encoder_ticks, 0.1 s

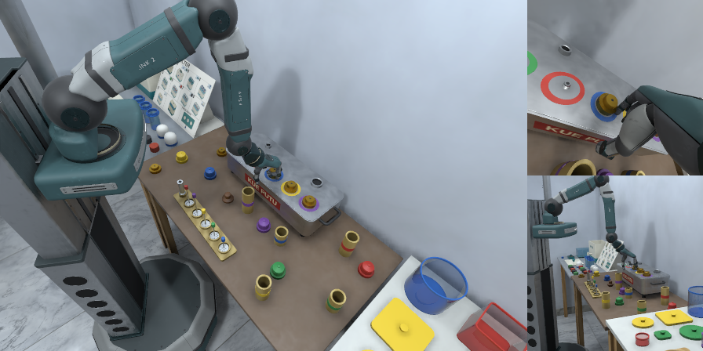R joints -11 57 121 -35 0, 518 107 141, 0 0 -100, 98 20 0, 40, tips 15 8 124, 13 84 125, 7 44 74. Torso joints 823. Camera 330 -589 900, 17 68 -72, 98 -18 6
1919,2692,3424,1655,2050,40,15,8,124,13,84,125,7,44,74,823

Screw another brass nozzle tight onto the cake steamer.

1913,2690,3433,1648,2051,38,15,9,124,15,80,125,7,44,74,823
